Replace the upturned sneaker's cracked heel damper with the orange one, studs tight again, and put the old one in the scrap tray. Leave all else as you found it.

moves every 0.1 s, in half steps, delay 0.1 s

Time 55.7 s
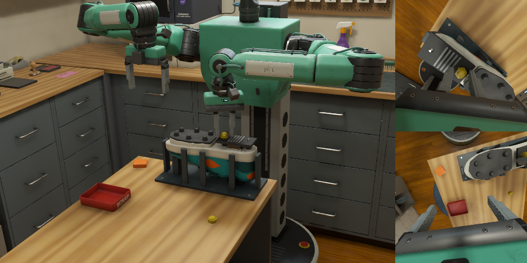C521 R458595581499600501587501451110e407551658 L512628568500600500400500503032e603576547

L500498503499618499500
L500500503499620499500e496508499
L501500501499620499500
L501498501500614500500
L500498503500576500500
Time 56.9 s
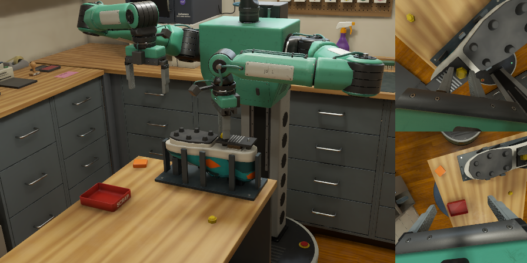C521 R458595581499600501587501451110e407551658 L512628568500600500478500598032e602579547

hold
hold
L500498503500494500500
L501498501500456500500e500496500
L501498501500410500500
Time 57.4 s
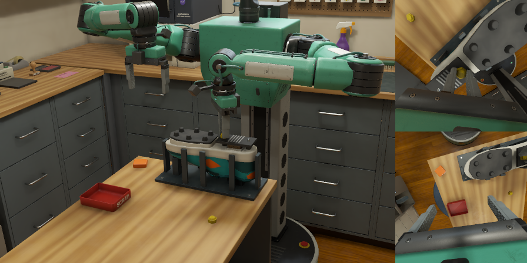C521 R458595581499600501587501451110e407551658 L512628568500600500477500597021e602579547

L501498501499386501500e499488501
L500498503499382501500
L500498503500382503500
L500498503501380501500e500494500
L500498503501380501500
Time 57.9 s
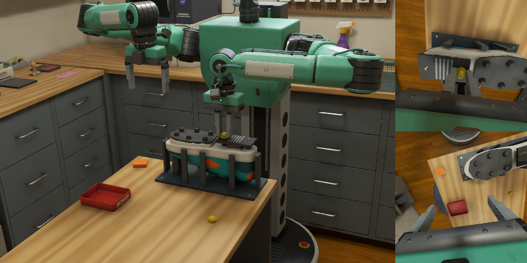C521 R458595581499600501587501451110e407551658 L512628568500600500407500537021e602576547

L500498503500380503500e501488501
L500498503500382503500
L500498503500382503500
L500498503500380503500e499492501
L499498501500378503500
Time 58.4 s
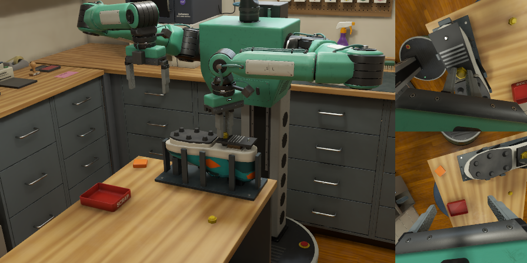C521 R458595581499600501587501451110e407551658 L512628568500600500424500435021e603574547

L499498501500380503500e497486503
L499498501500382503500
L499498501499382501500
L501498501500382500500e499488501
L501498501500380503500
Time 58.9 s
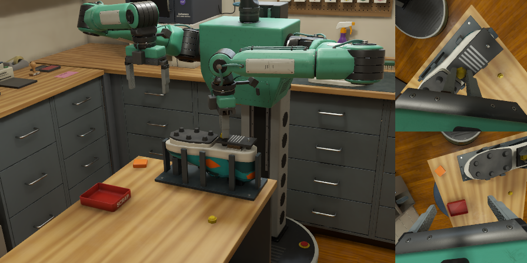C521 R458595581499600501587501451110e407551658 L512628568500600500523500403021e603571548

L501498501499382501500
L501498501499380501500e497486503
L501498501501380501500
L501498501500380500500e497484503
L501498501499380501500
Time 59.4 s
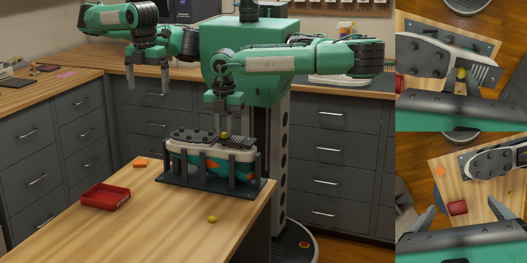C521 R458595581499600501587501451110e407551658 L512628568500600500597500476021e603567549

L501498501499382501500e497484503
L501498501500386500500
L501498501500424500500
hold
L501498501499494501500
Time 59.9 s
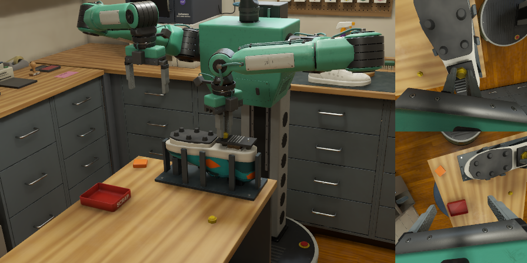C521 R458595581499600501587501451110e407551658 L512628568500600500575500566021e603563549

hold
hold
L501498501500502500511
hold
hold
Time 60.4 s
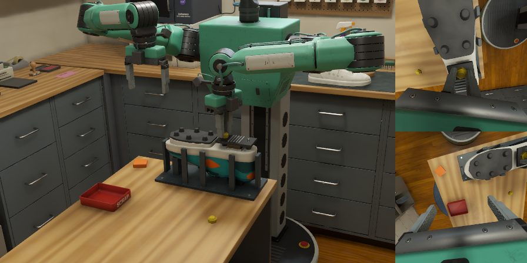C521 R458595581499600501587501451110e407551658 L512628568500600500573500568022e603563549

hold
L501498501500504500500
L501498501500544500500e499506499
L500498503499588499500
L500498503499614499500e496514496
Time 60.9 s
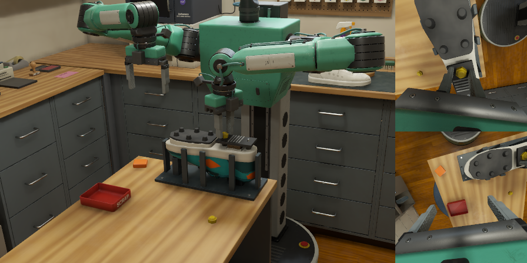C521 R458595581499600501587501451110e407551658 L512628568500600500581500558032e603563549

L500500503500618500500
L500500503500618500500
L500498503499620499500e497512497
L501498501499620499500
L500498503499618499500
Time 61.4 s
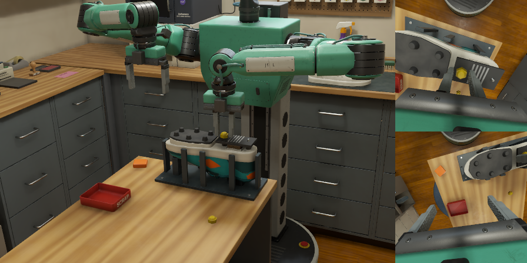C521 R458595581499600501587501451110e407551658 L512628568500600500590500457032e603567549

L501498501499620499500e497514497
L501498501499620499500
L501498501500618500500
L500500503501618499500e497514497
L501500501500620497500
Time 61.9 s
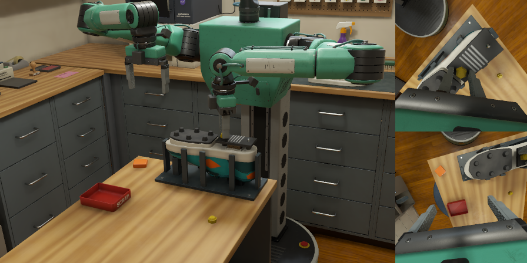C521 R458595581499600501587501451110e407551658 L512628568499600500504500400032e603571548

L500498503499620499500
L500498503499618499500e497512497
L501498501499618499500
L501498501500620500500
L500500503500618500500e499510499
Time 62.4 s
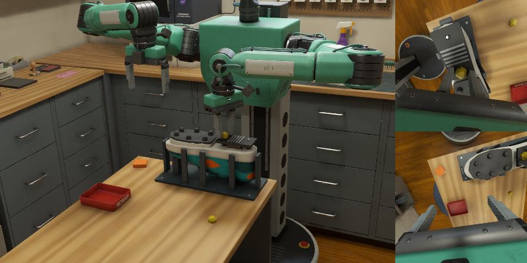C521 R458595581499600501587501451110e407551658 L512628568500600500413500451032e603574547

L500498503499620499500
L500498503499620499500
L500498503500618500500e499512499
L501498501500618500500
L501498501500618500500
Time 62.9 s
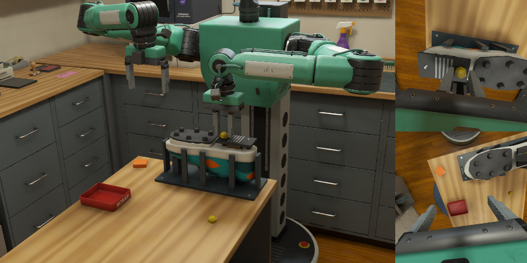C521 R458595581499600501587501451110e407551658 L512628568500600500416500555032e602577547

L501500501499614499500e499510499
L501498501500576500500
L500498503
hold
hold
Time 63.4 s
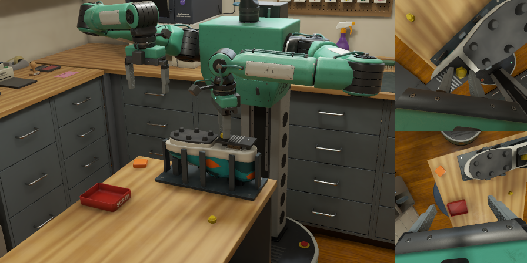C521 R458595581499600501587501451110e407551658 L512628568500600500478500598032e602579547

L501498501499500501468
hold
hold
hold
L500498503500494500500
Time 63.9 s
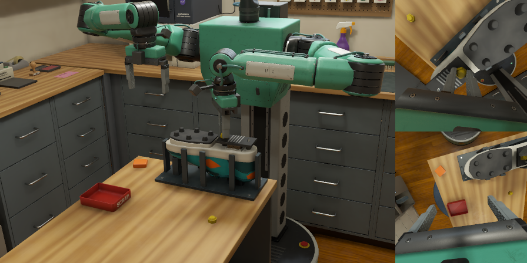C521 R458595581499600501587501451110e407551658 L512628568499600500478500598021e603579547

L500498503500456500500
L500498503500412500500e497492500
L500498503500386500500
L500498503500382500500
L500498503501382501500e499488501
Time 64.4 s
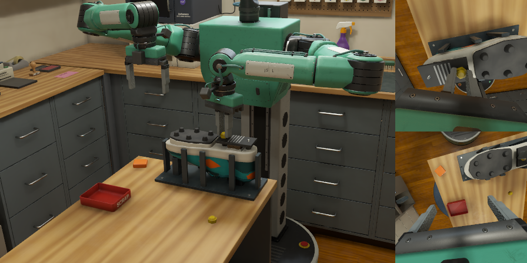C521 R458595581499600501587501451110e407551658 L512628568500600500424500565021e602577547

L500498503501380501500
L500498503501380501500
L500498503500380503500
L500498503500380503500e501490501
L500498503500382503500
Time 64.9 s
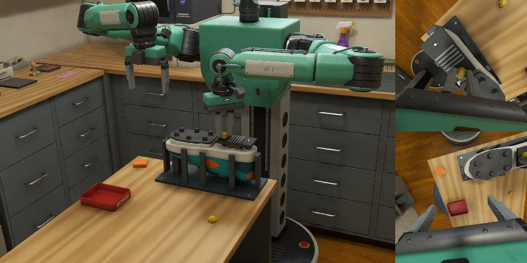C521 R458595581499600501587501451110e407551658 L512628568500600500408500462021e603575547

L500498503500382503500
L500498503500380503500e499492501
L500498503501380501500
L500498503501380501500e501488501
L500498503500380503500
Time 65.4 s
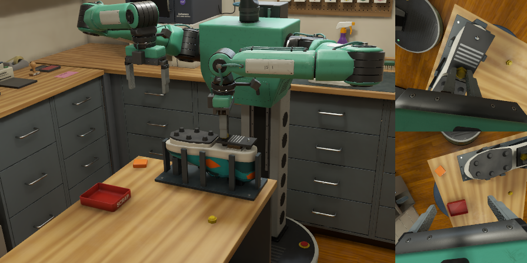C521 R458595581499600501587501451110e407551658 L512628568500600500491500400021e603572548

L500498503500380503500e500486503
L500498503500380503500
L500498503501380501500
L500498503501382501500e497484503
L500498503500382503500
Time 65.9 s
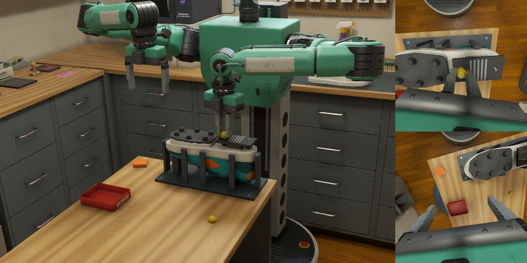C521 R458595581499600501587501451110e407551658 L512628568500600500584500446021e603568548

L500498503499382501500
L500498503500380500500
L499498501501380501500e497486503
L500498503500386500500
L500498503499426501500
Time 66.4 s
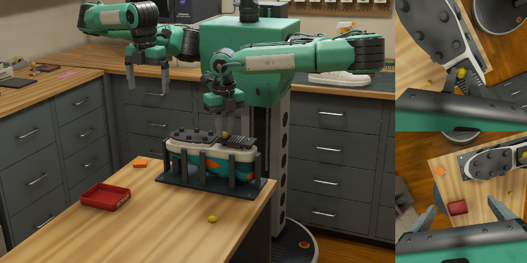C521 R458595581499600501587501451110e407551658 L512628568500600501587500549021e603564549

L500498503499470501500
hold
hold
L500498503500500500511
hold
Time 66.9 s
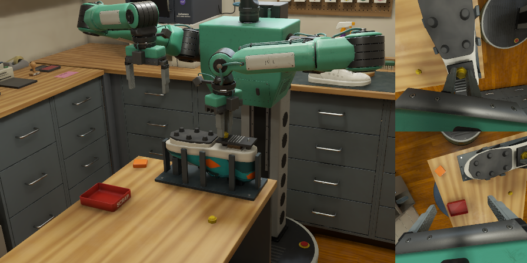C521 R458595581499600501587501451110e407551658 L512628568500600500573500568021e603563550

hold
hold
L501498501500506500500
L501498501500544500500
L501498501500588500500e500510497
L501500501499612499500
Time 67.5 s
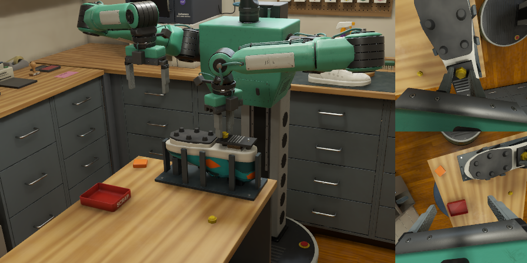C521 R458595581499600501587501451110e407551658 L512627568500600500581500558032e603564549

L501500501499618499500
L500500503500618500500e497514497
L500498503500620500500
L501498501499620499500
L501498501499618499500
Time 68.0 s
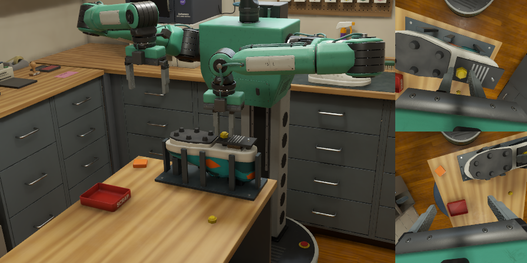C521 R458595581499600501587501451110e407551658 L512628568500600500590500457032e603567549

L501498501499618499500e497514497
L500500503499620499500
L500498503499618499500
L500498503500620500500e496510499
L501498501500620500500
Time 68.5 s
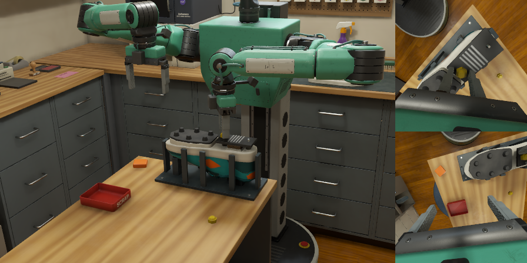C521 R458595581499600501587501451110e407551658 L512628568500600500504500400032e603571548

L501498501499620499500
L501498501499618499500
L500498503499618499500e497512497
L500498503499618499500
L500498503499620499500e496508499
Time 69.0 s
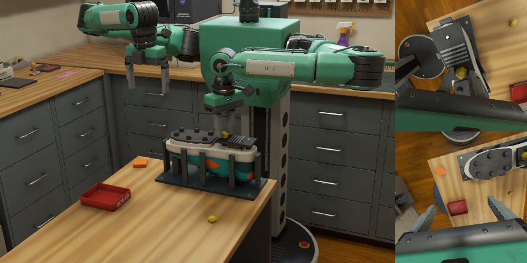C521 R458595581499600501587501451110e407551658 L512627568500600500413500450032e603574547

L501500501499620499500
L501498501500618500500e499512499
L500498503500620500500
L501500501499618499500e499508499
L501500501499618499500
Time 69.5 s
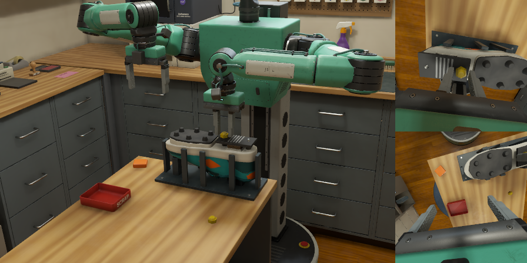C521 R458595581499600501587501451110e407551658 L512627568500600500416500555032e603577547

L500498503499614499500
L500498503500576500500
L500498503500530500500
hold
hold
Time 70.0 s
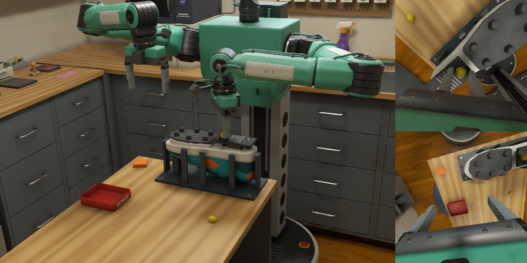C521 R458595581499600501587501451110e407551658 L512628568500600500478500598032e602579547

L501498501500500500468
hold
hold
hold
L500498503500494500500
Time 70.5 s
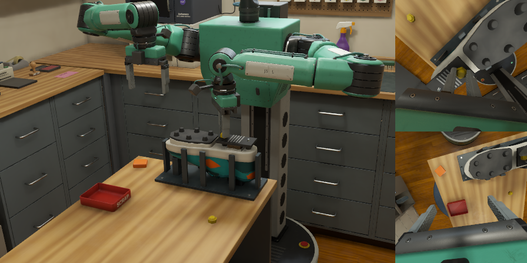C521 R458595581499600501587501451110e407551658 L512628568500600500478500598021e602579547

L500498503500458500500e500492500
L500498503500416500500
L500498503499394501500
L500498503499390501500e500494500
L500498503501390501500
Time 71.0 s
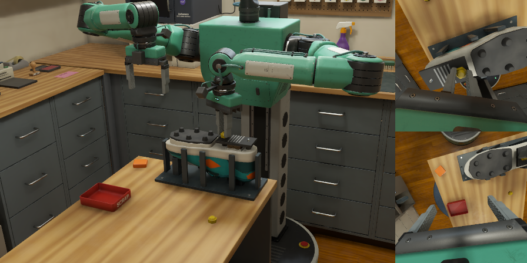C521 R458595581499600501587501451110e407551658 L512627568500600500434500575021e602578547

L500498503501388501500e499488501
L500498503500388503500
L500498503500390503500
L500498503500390503500e499492501
L500498503501388501500
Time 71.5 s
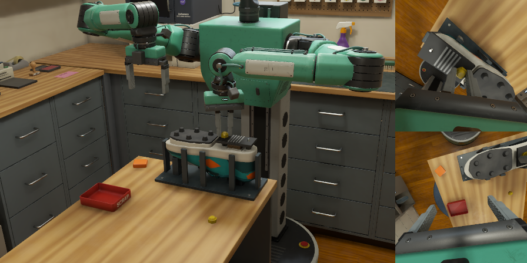C521 R458595581499600501587501451110e407551658 L512627568500600500401500484021e603575547

L500498503501388501500
L500498503500390503500e499492501
L500498503500388503500
L500498503500388503500e497486503
L500498503501390501500
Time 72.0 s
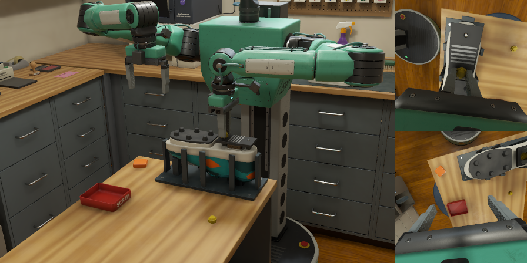C521 R458595581499600501587501451110e407551658 L512627568500600500462500407021e603572548

L499498501501390501500
L501498501501390501500e499492501
L500498503499388501500
L500498503499388501500
L500498503499388501500e497484503
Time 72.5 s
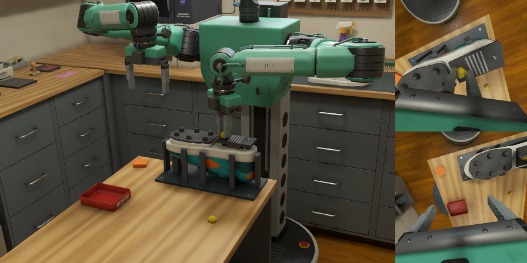C521 R458595581499600501587501451110e407551658 L512627568500600500559500419021e603569548

L501498501501390501500
L501498501501394501500
L501494501500428500500
L500490503
L500492503
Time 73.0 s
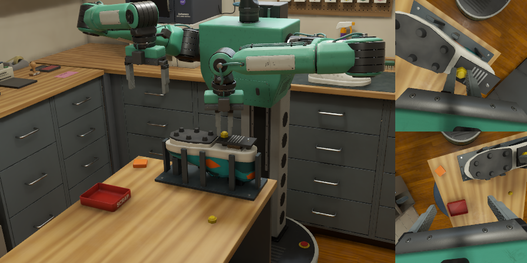C521 R458595581499600501587501451110e407551658 L512627568500600500600500496021e603566549

L500496503500500500500
hold
hold
L500480500
L497466495500504500500
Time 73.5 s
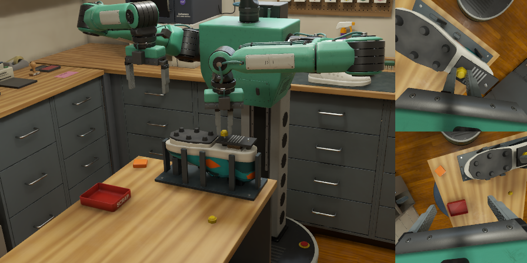C521 R458595581499600501587501451110e407551658 L512626568500600500600500498021e603566549

L479466466500520500500e485484502
L458476436500538500500e466494499
L445490417499548499500
L443506410497552500500
L445522411499552501500
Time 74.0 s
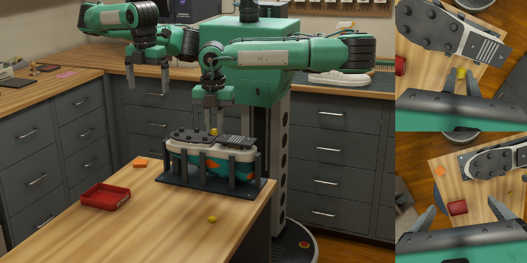C521 R458595581499600501587501451110e407551658 L503620554501600500596500471021e597564549

L447536415499552501500
L451552422497552500500e439538497
L455568431497552500500e442538499
L465584445497552500500
L473594458499552501500
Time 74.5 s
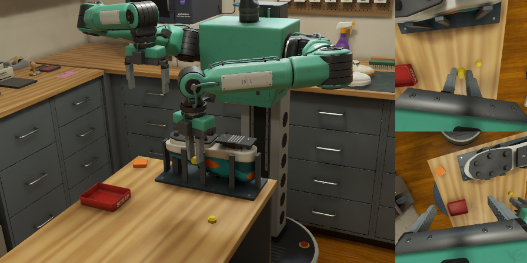C521 R458595581499600501587501451110e407551658 L490634533500600501571500430021e583573548

L483604471499554501500
L489606482499552501500e475558502
L495598490497546500500
L497580497499538499500
L500556500500524500500
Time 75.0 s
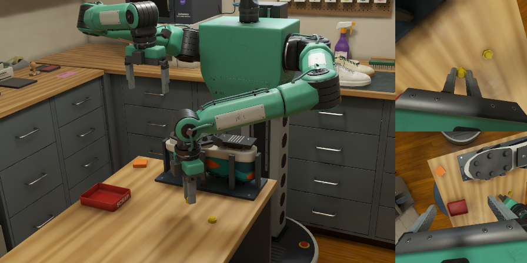C521 R458595581499600501587501451110e407551659 L486660527500600500533500406021e576587548

L501534501
L501520501
L501510501
L503504503
hold
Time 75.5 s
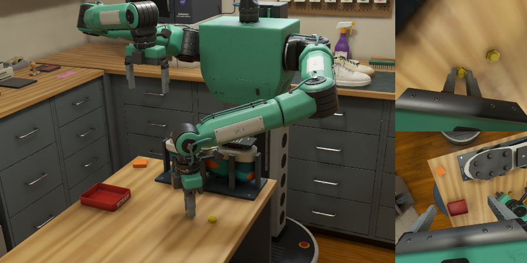C521 R458595581499600501587501451110e407551659 L486668527500600500526500404021e575593549

hold
hold
L501500501500500500540
L501500501500500500540
L501500501500500500540
L500498503500500500525
